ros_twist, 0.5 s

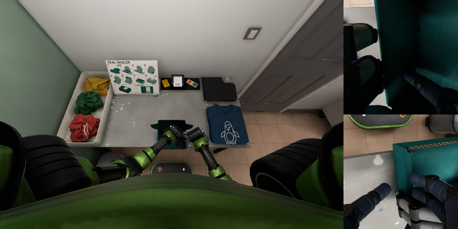R 321 -126 83, 10 34 -93, -3 94 34, 28, tips 0 -23 145, 12 22 147, -12 22 147. L 371 -101 44, 14 -60 -79, 10 80 -59, 8, tips 0 13 145, 12 -13 146, -12 -12 147. Base. Head 0 65. Camera 93 -1 1021, 43 0 -91, 0 -100 0

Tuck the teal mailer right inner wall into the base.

right_twist: {linear: {x: -0.001, y: 0.003, z: -0.051}, angular: {x: 0.00, y: 0.00, z: 0.00}}
right_gripper: {position: 0.028}
right_thumb: {thumb_x: 0.000, thumb_y: 0.000, thumb_z: 0.000}
right_index: {index_x: 0.000, index_y: 0.000, index_z: 0.000}
right_middle: {middle_x: 0.000, middle_y: 0.001, middle_z: -0.002}
left_twist: {linear: {x: 0.000, y: -0.001, z: 0.001}, angular: {x: 0.01, y: 0.00, z: 0.00}}
left_gripper: {position: 0.000}
left_thumb: {thumb_x: 0.000, thumb_y: 0.000, thumb_z: 0.000}
left_index: {index_x: 0.000, index_y: 0.000, index_z: 0.000}
left_middle: {middle_x: 0.000, middle_y: 0.000, middle_z: 0.000}
cmd_vel: {linear: {x: 0.000, y: 0.000}, angular: {z: 0.000}}
head: {pan: 0.00, tilt: 0.00}
